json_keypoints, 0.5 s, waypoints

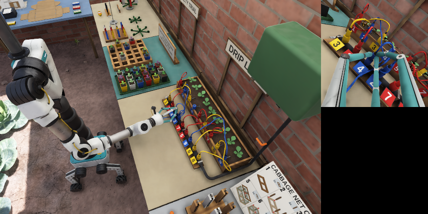R 715 -57 78, 85 48 -20, 51 -86 10, 8, tips 0 -14 199, 10 5 198, 1 7 195. Base. Camera 476 -850 1156, 10 61 -79, 98 -18 -1
{"arm": {"points": [612.5, -115.6, 102.4, 707.4, -45.3, 76.7, 721.9, -69.7, 79.5], "thumb": [0.0, -14.1, 198.7], "index": [9.8, 5.0, 197.9], "middle": [1.5, 6.7, 195.3]}, "base": [0.0, 0.0, 0.000]}

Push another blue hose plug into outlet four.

{"arm": {"points": [612.3, -113.3, 104.7, 707.3, -44.3, 75.9, 722.4, -70.7, 78.6], "thumb": [0.0, -15.1, 198.7], "index": [10.8, 5.1, 198.0], "middle": [0.4, 7.7, 195.4]}, "base": [-0.1, -0.2, -0.001]}
